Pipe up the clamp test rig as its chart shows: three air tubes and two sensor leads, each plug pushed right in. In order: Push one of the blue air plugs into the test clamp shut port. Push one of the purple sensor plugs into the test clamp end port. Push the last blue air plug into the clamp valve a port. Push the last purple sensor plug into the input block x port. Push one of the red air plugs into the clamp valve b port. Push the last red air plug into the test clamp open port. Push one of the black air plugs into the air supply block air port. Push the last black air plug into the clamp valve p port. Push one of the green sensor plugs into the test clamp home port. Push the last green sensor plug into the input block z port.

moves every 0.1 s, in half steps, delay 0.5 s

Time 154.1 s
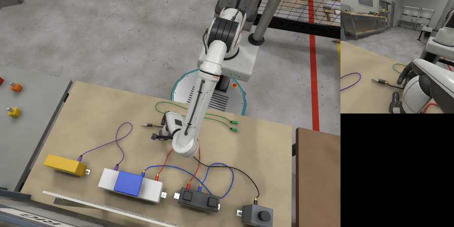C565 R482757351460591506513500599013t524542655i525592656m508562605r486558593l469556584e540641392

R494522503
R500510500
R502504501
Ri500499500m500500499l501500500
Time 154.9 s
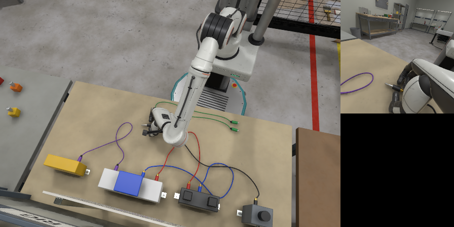C565 R469765357459591500498499600013t525543654i525592656m508562605r486558593l469556584e535641395

Rt500503500i500497500m500500496r500500496l501501497
Rt500503501m500500496r500501496l501501497
Rt499503500i500497500m500500496r500501496l500501497
Rt499503500i500497500m500500496r499501496l500500497
Rt500506498i501495498m500500496r499501496l500501497
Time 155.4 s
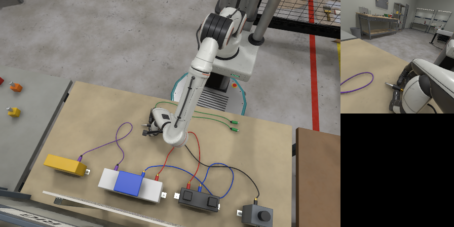C565 R469765357459591500498499600006t525547652i526587654m509562600r486558590l470557581e535641395

Ri501495498m500501496r499501497l500501497
Rt500508498i501493498
Rm500502498r500502498l500501498
hold
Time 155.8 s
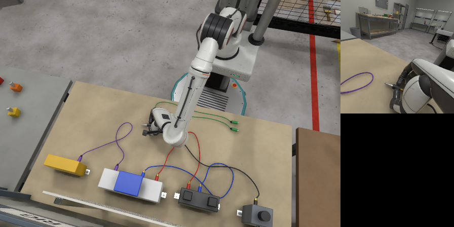C565 R469765357459591500498499600001t526550652i526584654m509562595r486558585l470558577e535641395

Rt500508498i501492497r500502499
hold
R501492503500498500500t502514494i503486493m500499501r500500501l501499501
R501472503500496500500t502521490i504480489
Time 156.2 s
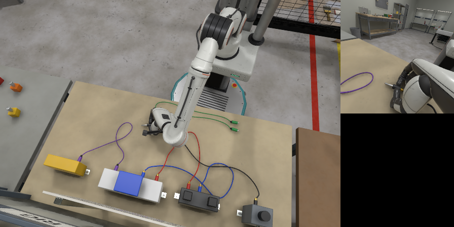C565 R469765357459591500498499600000t526552652i526582654m509563590r486559581l469559573e535641395

R504454497502492501500t503520490i504481489r499500500
R511446492502490501500t503521489i504480488m500501499
R526456480504484500500t503522488i504479488l500500499
R546472463508478502500r500501499
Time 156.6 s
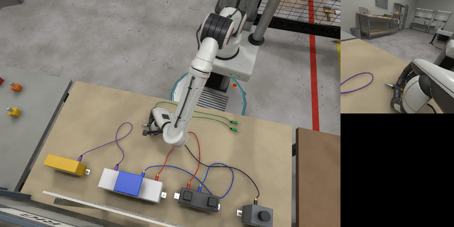C565 R469765357459591500498499600000t525553653i526582655m509564589r486561580l469560572e535641395

R564486450509472505500
R573494443509468505500
R575496442507466504500
R574498441507466504500
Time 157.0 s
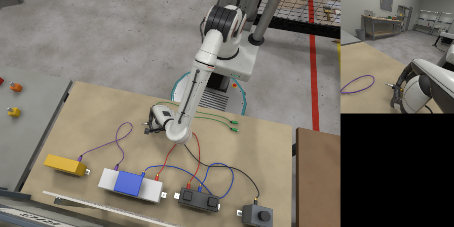C565 R471756355459591498490498600000t525553653i526581655m509564589r485560580l469559573e538636398

R574498441509466505500
R576498441509466505500
R576496441506466505500
R576496441504464505500
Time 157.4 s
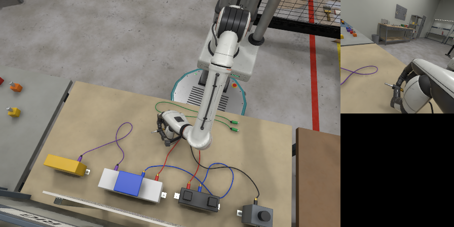C565 R485753344458591495469491595000t525553653i526581655m509564589r486561580l469559572e547634395

R573498443506466505500
R574498441505464507500
R574498441503466506500
R575496442503466506500
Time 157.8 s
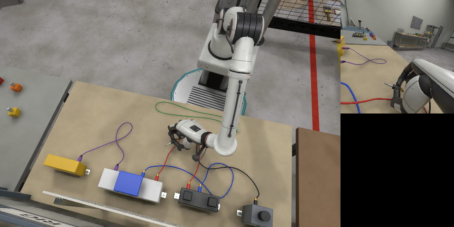C565 R501752330457590490446483582000t525553653i526581655m509564589r486561580l469559572e558636391

R573496443503466506500
R572496445503464508500
R568498443503466508500
R562504442501468507500
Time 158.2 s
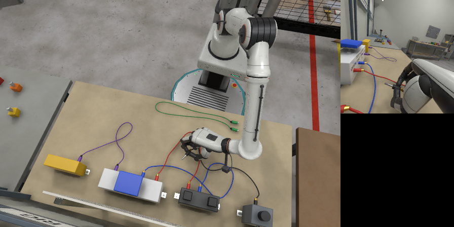C565 R517752316456588483427476564000t525553653i526581655m509564589r486561580l469559572e569638389

R545512449500472504500
R520518461500480504500
R505516478499488502500
R500506491
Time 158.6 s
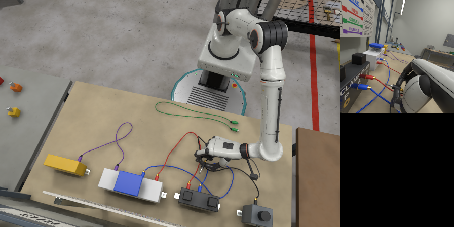C565 R534752302457587475415469542000t525553653i526581655m509564589r486561580l469559572e578641388

R497498501
Rt503521489i504481489
R498498504t503517492i503484492m500500498r500501498l500501499
Rt502513494i502488494m500501497r500501497l500501498
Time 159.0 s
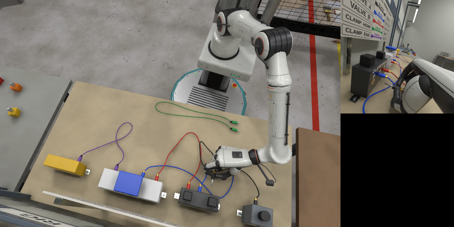C565 R542755291458585469410465526000t525553653i526581655m509564589r486561580l469559572e583646385

Rt502509496i502491496m500500498r500501498l500501499
Rm500500501
Rr500500501l501500501
hold
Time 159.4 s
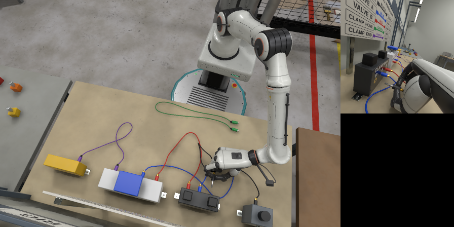C565 R542755291458585468410465525000t525553653i526581655m509564589r486561580l469559572e583647385

hold
hold
hold
hold
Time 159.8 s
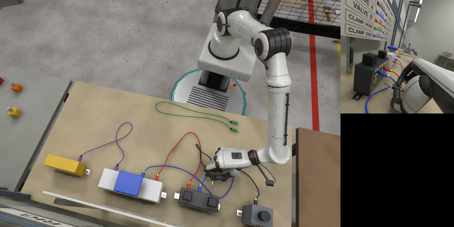C565 R542755291459585468410465525000t525553654i526582656m509565587r486562578l468560571e583647385

hold
R496498491497500501500
R492500480496500500500
R491500470496500500500
R492498469
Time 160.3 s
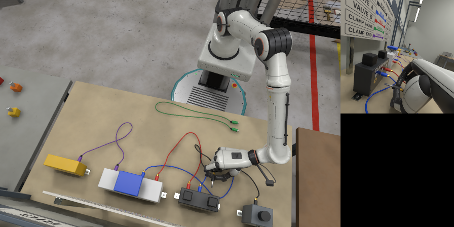C565 R542755291459585468410465525000t525553654i526582656m509565588r486562579l468560571e583647385

R492498473
R492498480
R496498487
R497498489
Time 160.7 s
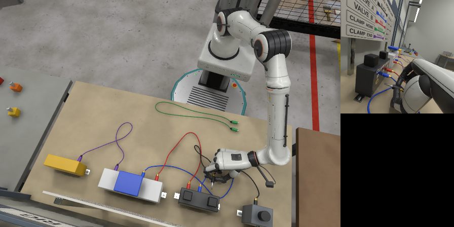C565 R541756288458585467410466526000t525553654i526582656m509565588r486562579l468560571e583648384

hold
hold
R499496502
hold
